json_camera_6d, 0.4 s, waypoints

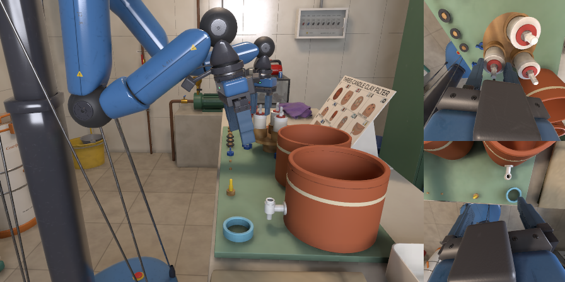R 66 -22 654, 24 91 35, 18 31 -93, 94. L 180 -112 1076, 0 94 34, 83 18 -52, 44. Base. Camera 1223, -1 -94 -33
{"right": {"position": [0.066, -0.022, 0.654], "rotation": [0.955, -0.282, 0.092, 0.181, 0.308, -0.934], "gripper": 0.094}, "left": {"position": [0.180, -0.112, 1.076], "rotation": [0.551, -0.283, 0.785, 0.834, 0.181, -0.520], "gripper": 0.044}, "base": [0.000, 0.000, 0.000]}

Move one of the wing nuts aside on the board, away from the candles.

{"right": {"position": [0.065, -0.023, 0.654], "rotation": [0.955, -0.283, 0.092, 0.181, 0.308, -0.934], "gripper": 0.094}, "left": {"position": [0.181, -0.191, 1.048], "rotation": [0.547, -0.345, 0.763, 0.827, 0.079, -0.557], "gripper": 0.044}, "base": [0.000, 0.000, 0.000]}
